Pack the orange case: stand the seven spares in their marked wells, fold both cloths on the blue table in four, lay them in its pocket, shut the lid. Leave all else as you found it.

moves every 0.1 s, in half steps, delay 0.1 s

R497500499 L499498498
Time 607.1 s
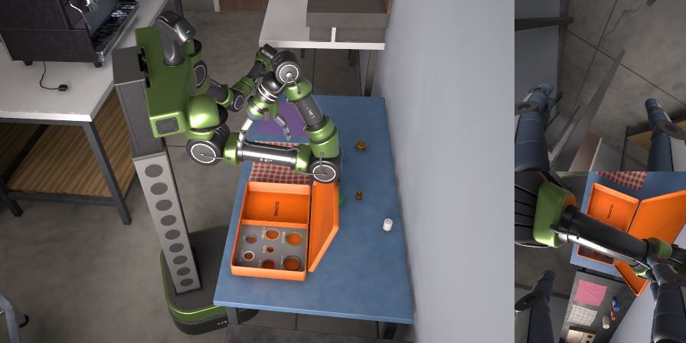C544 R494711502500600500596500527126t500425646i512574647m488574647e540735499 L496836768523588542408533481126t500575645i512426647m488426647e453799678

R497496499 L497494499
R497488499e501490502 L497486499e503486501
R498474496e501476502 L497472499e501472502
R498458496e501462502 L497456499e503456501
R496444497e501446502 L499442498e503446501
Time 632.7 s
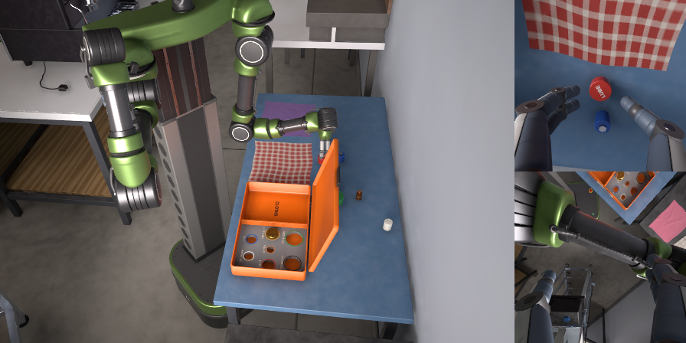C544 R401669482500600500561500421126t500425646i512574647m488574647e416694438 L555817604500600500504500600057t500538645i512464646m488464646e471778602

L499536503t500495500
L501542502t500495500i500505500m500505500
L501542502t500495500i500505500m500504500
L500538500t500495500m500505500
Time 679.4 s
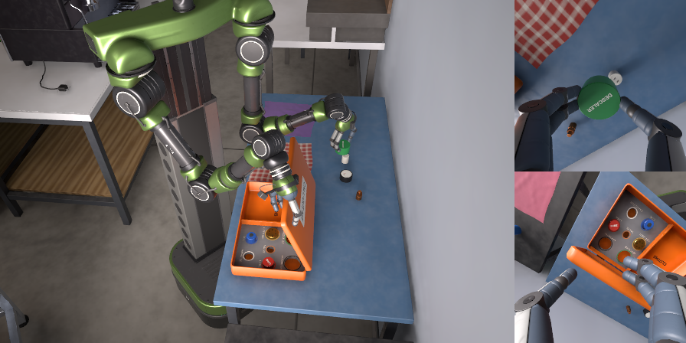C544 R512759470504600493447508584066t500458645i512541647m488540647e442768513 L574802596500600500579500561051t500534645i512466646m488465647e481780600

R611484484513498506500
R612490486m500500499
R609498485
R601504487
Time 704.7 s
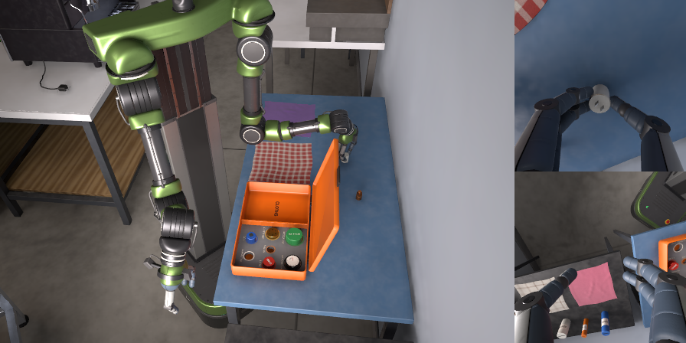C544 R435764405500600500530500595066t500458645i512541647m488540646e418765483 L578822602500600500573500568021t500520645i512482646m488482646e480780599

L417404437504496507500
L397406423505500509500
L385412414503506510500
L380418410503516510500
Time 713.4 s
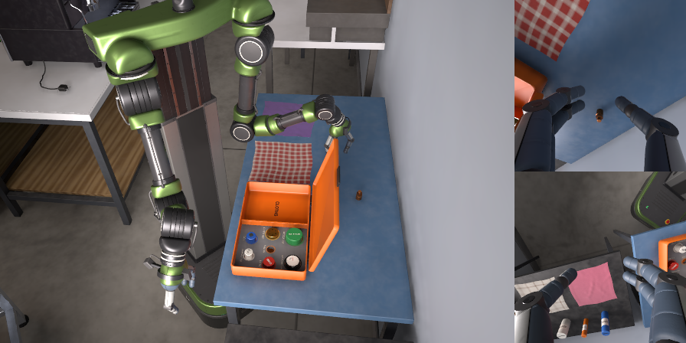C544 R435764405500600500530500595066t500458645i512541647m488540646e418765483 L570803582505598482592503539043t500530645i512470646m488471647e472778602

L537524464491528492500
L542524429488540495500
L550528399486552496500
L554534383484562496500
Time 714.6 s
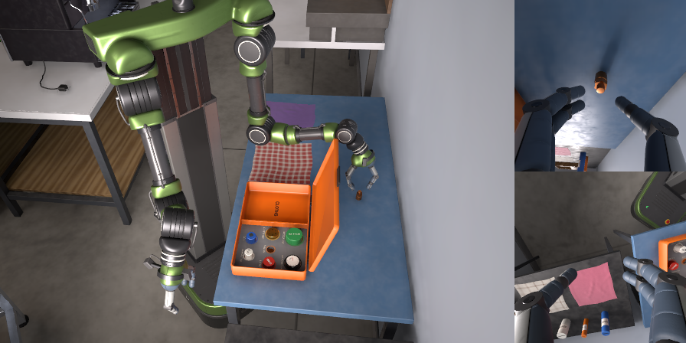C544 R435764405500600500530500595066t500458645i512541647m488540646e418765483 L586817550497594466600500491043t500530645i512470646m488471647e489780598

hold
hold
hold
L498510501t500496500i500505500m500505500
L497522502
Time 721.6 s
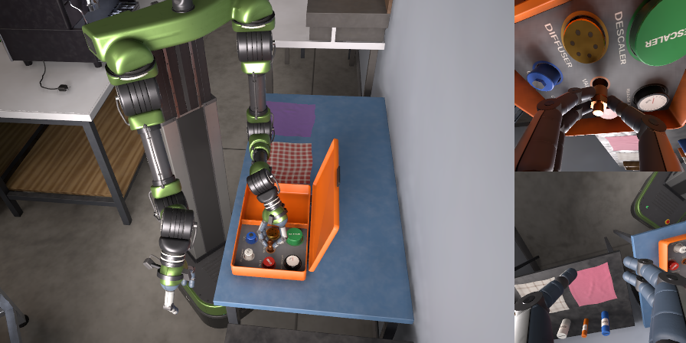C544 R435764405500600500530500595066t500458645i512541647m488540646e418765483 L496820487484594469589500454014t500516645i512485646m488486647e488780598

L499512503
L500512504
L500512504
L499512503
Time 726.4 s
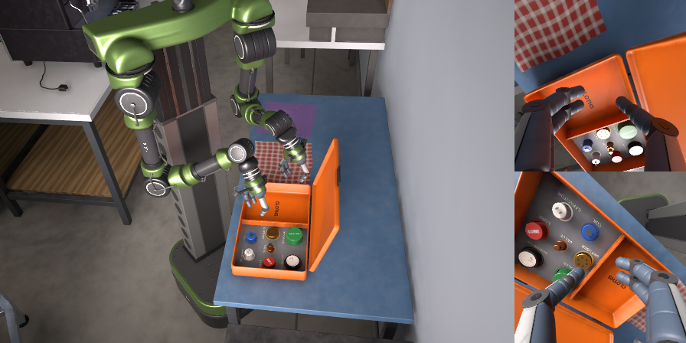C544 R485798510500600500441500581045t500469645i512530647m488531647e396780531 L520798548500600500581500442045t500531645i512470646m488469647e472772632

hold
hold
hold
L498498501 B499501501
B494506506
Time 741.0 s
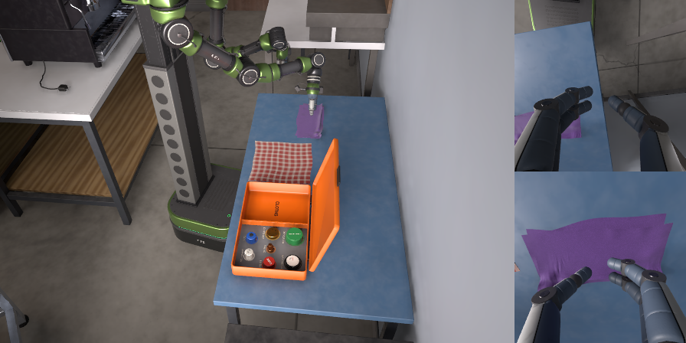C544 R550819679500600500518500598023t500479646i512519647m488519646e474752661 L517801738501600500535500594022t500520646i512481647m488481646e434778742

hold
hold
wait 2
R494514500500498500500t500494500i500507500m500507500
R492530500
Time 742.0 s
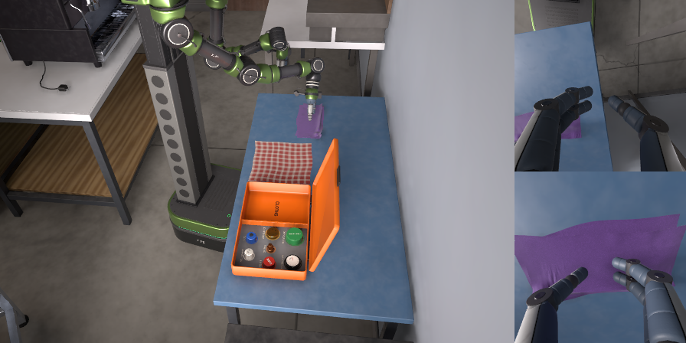C544 R548827679500600500518500598035t500473646i512525647m488526647e475751662 L517801738500600500535500594022t500520646i512481647m488481646e434778742

R498520500
hold
hold
Ri500501500
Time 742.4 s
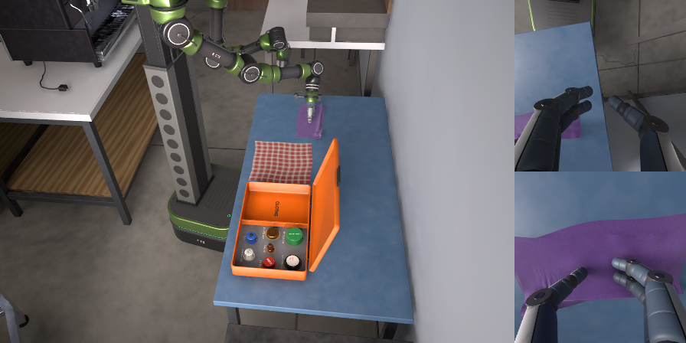C544 R548830679500600500518500598036t500473646i512525647m488526646e476749662 L517801738501600500535500594022t500520646i512481647m488481646e434778742

hold
hold
Rt500505500i500495500m500495500
R494504500
Rt500505500
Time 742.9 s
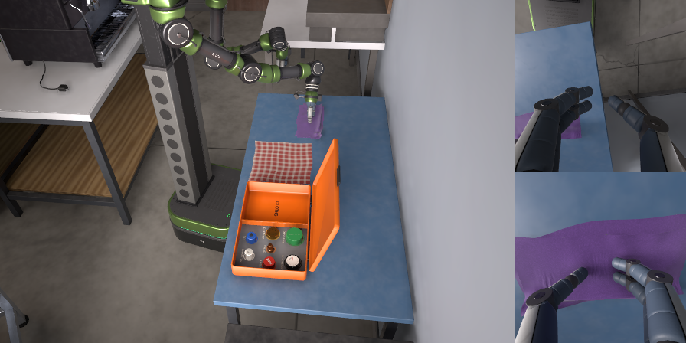C544 R548830679500600500518500598032t500475645i512524647m488524646e476749662 L517801738500600500535500594022t500520646i512481647m488481646e434778742

Rt500505500i500495500m500495500
Rt500505500i500495500m500495500
hold
Rt500504500i500495500m500495500
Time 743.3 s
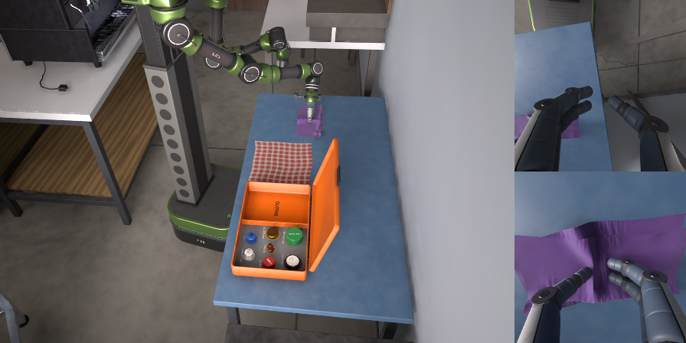C544 R548830679500600500518500598020t500481645i512518646m488518646e476749662 L517801738500600500535500594022t500520646i512481647m488481646e434778742

Rt500504500i500495500m500496500
Rt500504500m500495500
Rt500504500i500495500m500495500
Rt500504500i500495500m500495500
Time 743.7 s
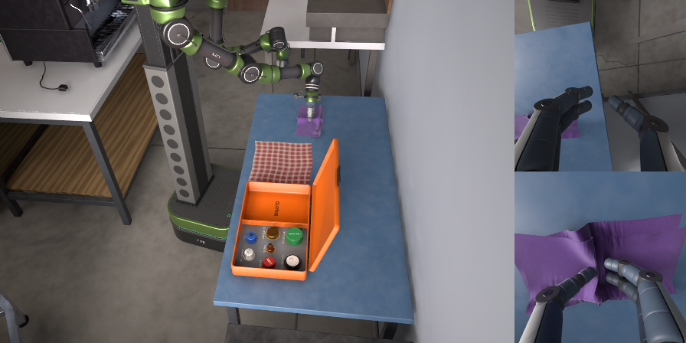C544 R548830679500600500518500598011t500486645i512514646m488514646e476749662 L517801738500600500535500594022t500520646i512481647m488481646e434778742

Rm500495500
Rt500504500i500495500m500495500
Ri500495500m500495500
Rt500504500i500495500m500495500
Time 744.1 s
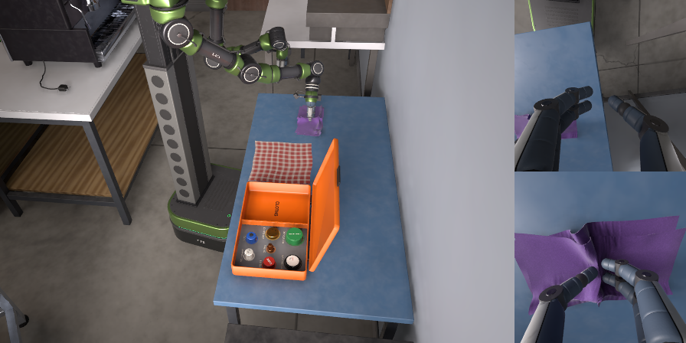C544 R548830679500600500518500598004t500488645i512509647m488509647e476750662 L517801738500600500535500594022t500520646i512481647m488481646e434778742

Rt500502500i500495500m500494500
Rt500500499i500495500m500494500
Ri500495500m500493499
Rt500501500i500494500m500498499
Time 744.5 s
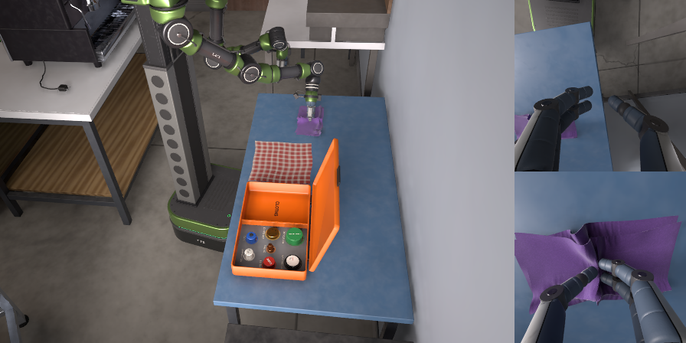C544 R548830680500600500518500598002t500487646i512506647m488506647e476749662 L517801738501600500535500594022t500520646i512481647m488481646e434778742

Rt500502500i500499500m500497499
Rt500510496i500494496m500492496
R494506496t500518492i500488493m500485493
Rt500522488i500483491m500482491
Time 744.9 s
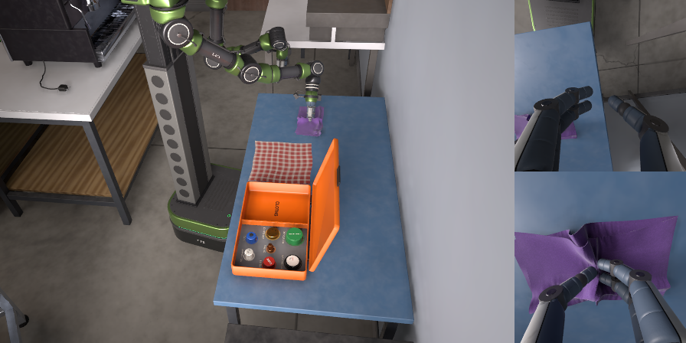C544 R548830679500600500518500598000t500488645i512505646m488504646e476750662 L517801738500600500535500594022t500520646i512481647m488481646e434778742

Rt500522489
R496498498t500519490
R494482498i500486493
R496460498
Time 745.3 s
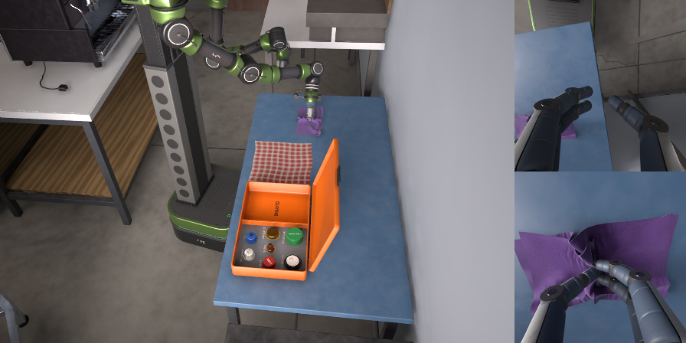C544 R548830679500600500518500598000t500490644i512503645m488502646e475750662 L517801738500600500535500594022t500520646i512481647m488481646e434778742

R498434498500498494500
R498412498499494486500
R494398498497490474500
R492388500493484462500
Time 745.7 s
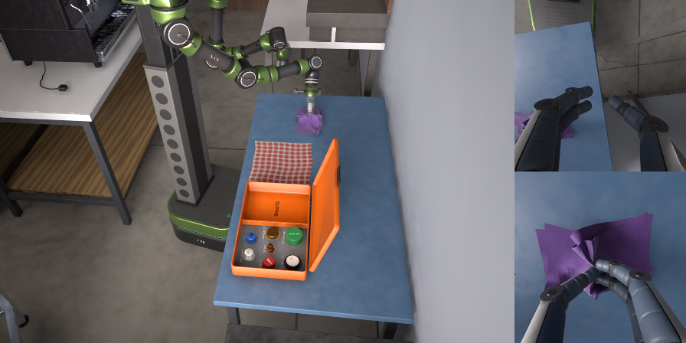C544 R548820679504600500516500599000t500490644i512503645m488502646e472754661 L517801738500600500535500594022t500520646i512481647m488481646e434778742

R488384500492480450500
R488382500488478444500
R488396498488480448500
R492414498490484456500
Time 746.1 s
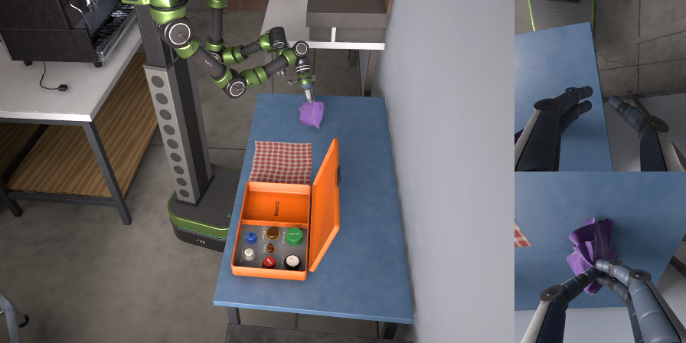C544 R548800679533594497504502600000t500490644i512503646m488502646e456766658 L517801738500600500535500594022t500520646i512481647m488481646e434778742

R494444500493490472500
hold
hold
hold
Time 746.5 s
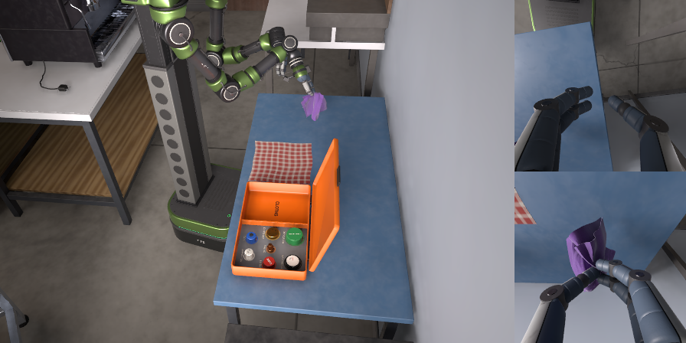C544 R548793679544590496500505600000t500490644i512503646m488502646e451768657 L517801738500600500535500594022t500520646i512481647m488481646e434778742

R498498498500500498500
hold
hold
hold
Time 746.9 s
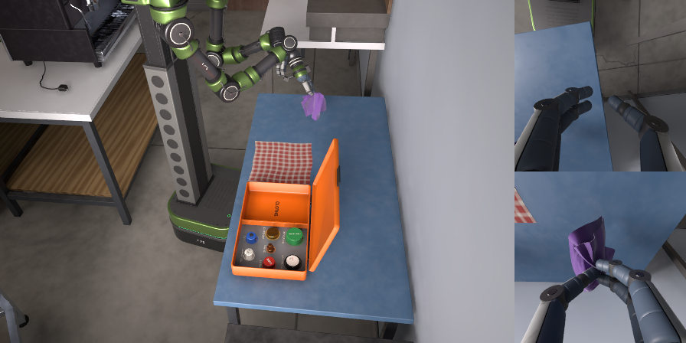C544 R548793679545589496500505600000t500490644i512503646m488502646e451769657 L517801738500600500535500594022t500520646i512481647m488481646e434778742

B501495499
B504485498
B507472497
B509460496
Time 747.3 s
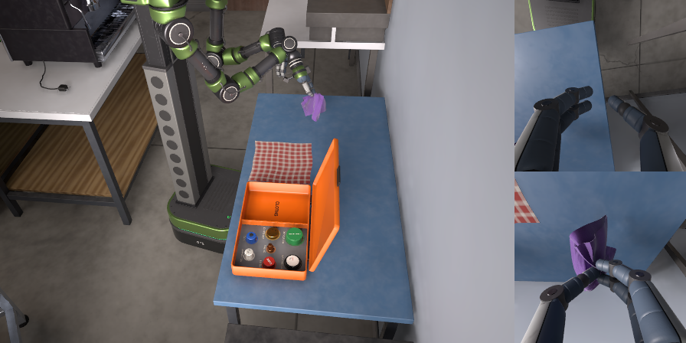C544 R547793674545589495501505600000t500490644i512503646m488502646e450769650 L517802733500600499536500593022t500520646i512481647m488481646e434778736

B511451494
B514444493
B515439493
B515436493
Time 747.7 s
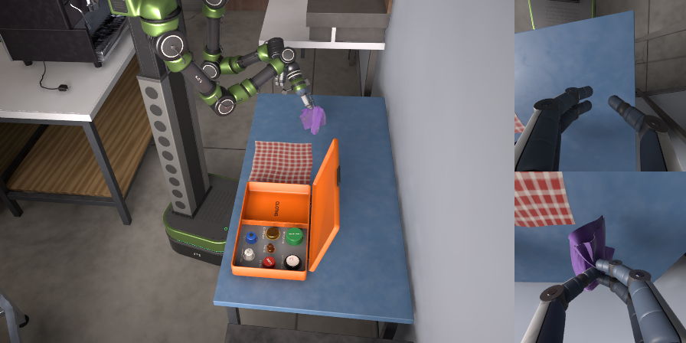C544 R544793649545589495503504600000t500490644i512503646m488502646e448769633 L515801709501600500537500593022t500520646i512481647m488481646e432778719

R498498504 B515436492
B514438492
B513443493
B512450494
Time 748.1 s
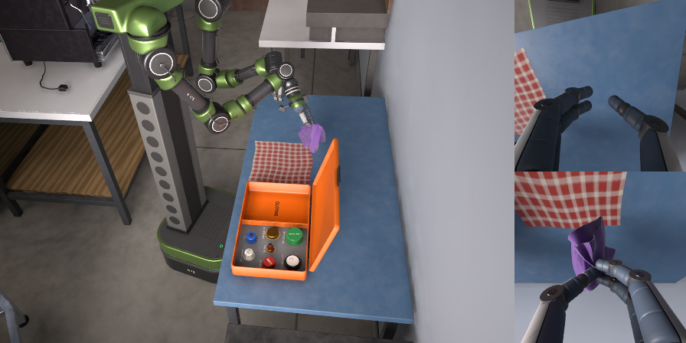C544 R539793616545589494505504600000t500490644i512503646m488502646e442769598 L512801676500600500540500592022t500520646i512481647m488481646e428778684

B510458495
B508468496
B505480498
hold
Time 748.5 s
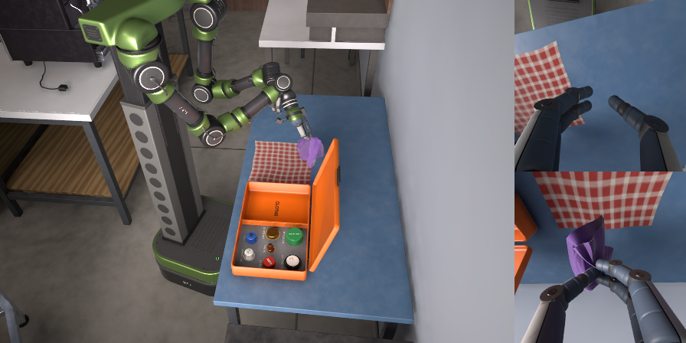C544 R537793599545589494506504600000t500490644i512503646m488502646e439769583 L510801659501600501541499591022t500520646i512481647m488481646e427778669

hold
hold
hold
hold
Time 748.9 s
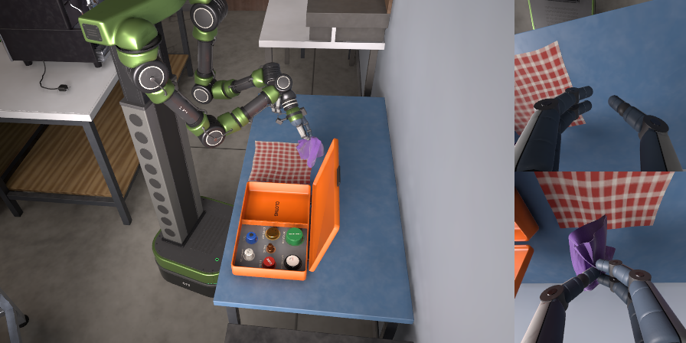C544 R537793601545589493506505600000t500490644i512503646m488502646e439769583 L510801661500600500541500591022t500520646i512481647m488481646e427778670

hold
hold
hold
hold
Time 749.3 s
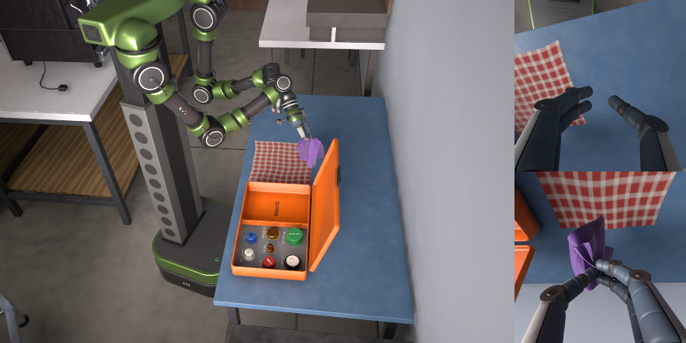C544 R537793599545589493506504600000t500490644i512503646m488502646e439769583 L510801660501600500541500591022t500520646i512481647m488481646e427778669

hold
hold
hold
hold
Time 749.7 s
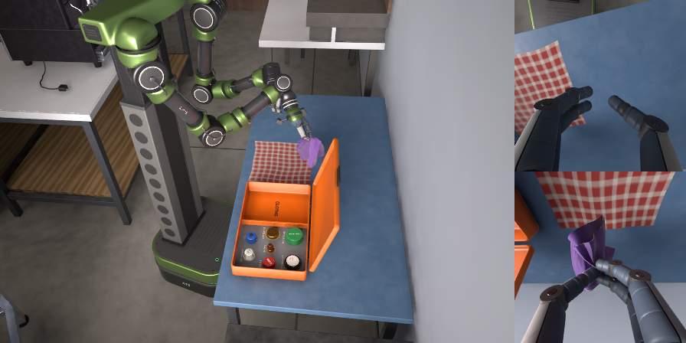C544 R537793600545589493506505600000t500490644i512503646m488502646e439768583 L510801660500600500541500591022t500520646i512481647m488481646e427778669

R480500486498502498500
R459502471496504498500
R433506451494506498500
R413508434494508496500
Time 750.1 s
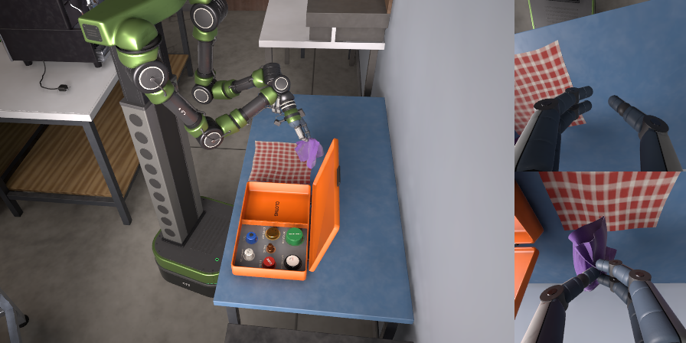C544 R534793598545589492507506600000t500490644i512503646m488502646e437770582 L510801660500600500541500591022t500520646i512481647m488481646e427778669

R400510424492510496500
R400514416492510498500
R416522410494510508500
R440530401498508518500
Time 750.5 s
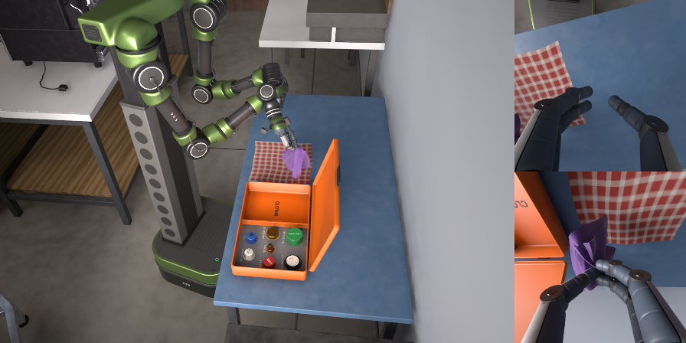C544 R518796584545588485513510599000t500490644i512503646m488502646e421777573 L510801660500600500541500591022t500520646i512481647m488481646e427778669

R468538397503506528500
R490544396507502536500
R500544398511502538500
R506540402513500538500
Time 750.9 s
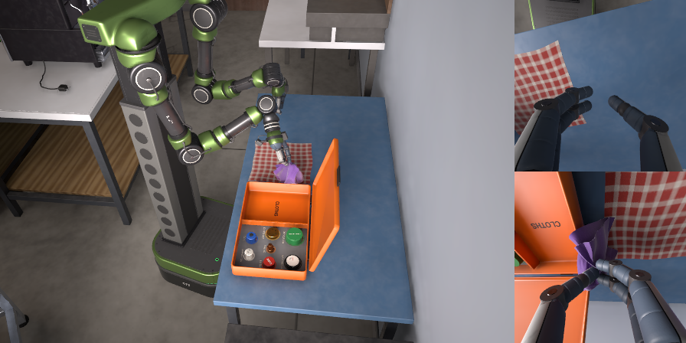C544 R514803567529595487513509599000t500490644i512503646m488502646e421777569 L510801660500600500541500591022t500520646i512481647m488481646e427778669

R506534404515500534500
R504532408515500532500
R504532410513500530500
R502532412513500526500
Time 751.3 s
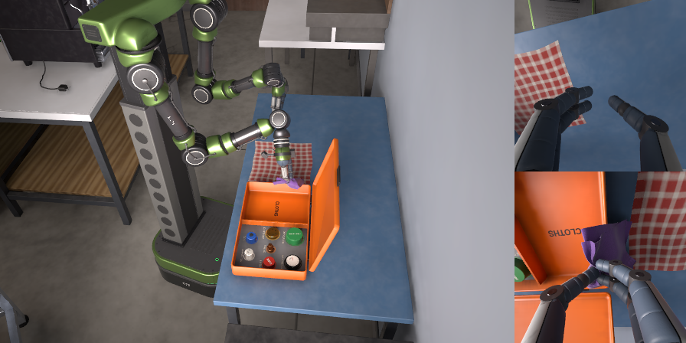C544 R515809553511599495512503599000t500490644i512503646m488502646e427776565 L510801660500600500541500591022t500520646i512481647m488481646e427778669

R500532416510500520500
R496534422506500516500
R495536430
R493536434
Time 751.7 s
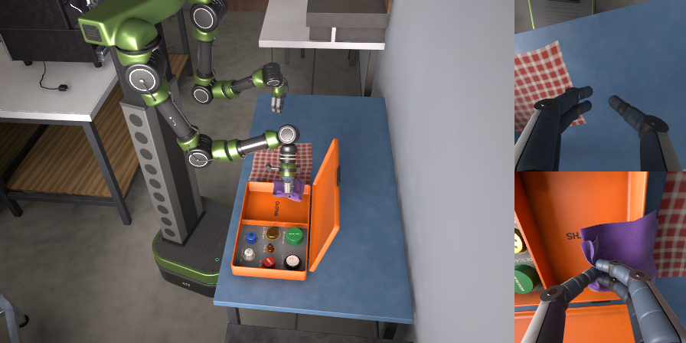C544 R515814540500600500512500599000t500490644i512503646m488502646e431774561 L510801660500600500541500591022t500520646i512481647m488481646e427778669

R491536440
R491536444500500500500
R491536448
R493536454
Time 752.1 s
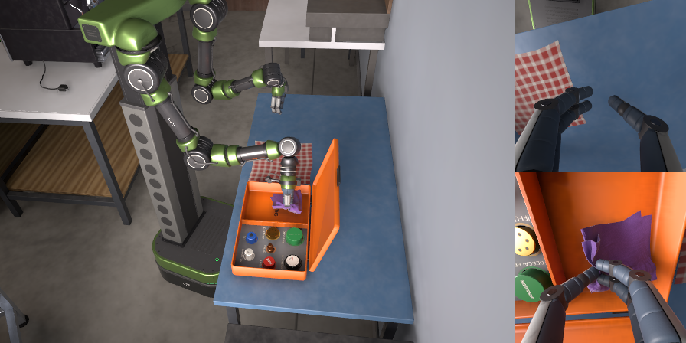C544 R513820531500600500512500599000t500490644i512503646m488502646e430775559 L510801660501600500541500591022t500520646i512481647m488481646e427778669

R493536460
R495534468
R496524478
hold
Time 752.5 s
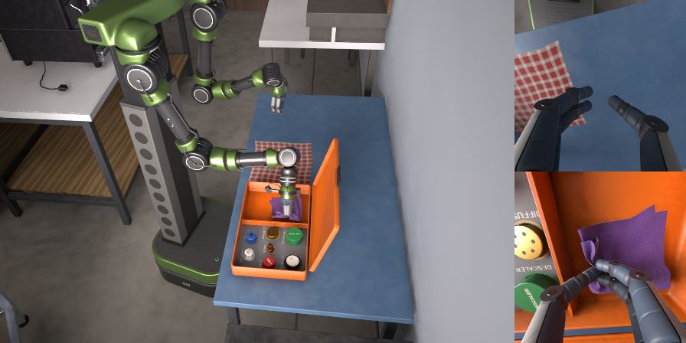C544 R513826525500600500512500599000t500490644i512503646m488502646e430775557 L510801660500600500541500591022t500520646i512481647m488481646e427778669

hold
hold
hold
R498498500t500517492i500488494m500487494 Lt500507500i500493500m500493500
R498496500t500507496i500499497m500498497 Lt500511500i500488500m500488500
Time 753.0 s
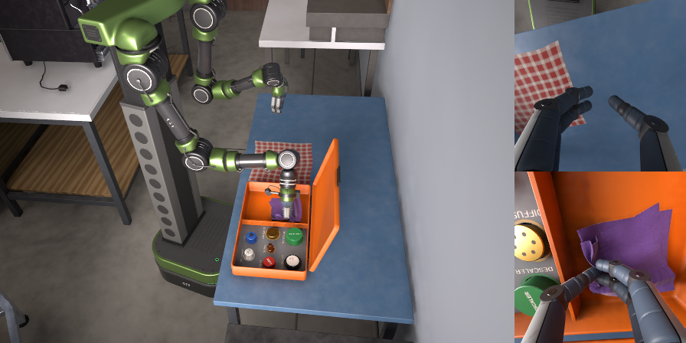C544 R513826525500600500512500599000t500490644i512503646m488502646e430775557 L510801660500600500541500591022t500520646i512481647m488481646e427778669

Rt500494500i500512500m500512500
Rt500488501i500517501m500518501
Rt500486502i500518502m500519501
R498494502t500491501i500510501m500511501
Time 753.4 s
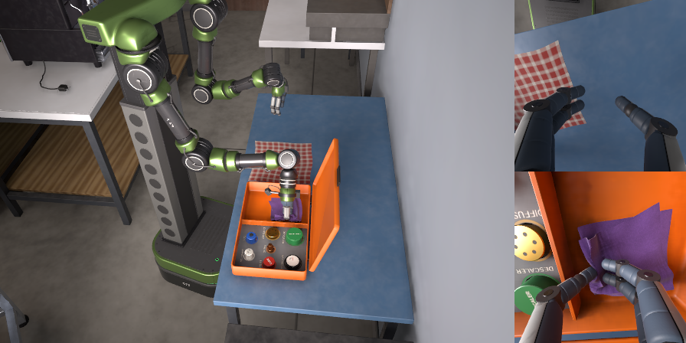C544 R513826524500600500512500599018t500481645i512517646m488517646e430775557 L510801660500600500541500591044t500531646i512470647m488469647e427778669

R498478502t500497501
R498456504500498500500 L498500498500502500500
R498434510500492500500m500499500 L504504480502512500500
R496426520500486500500 L509510460502524502500
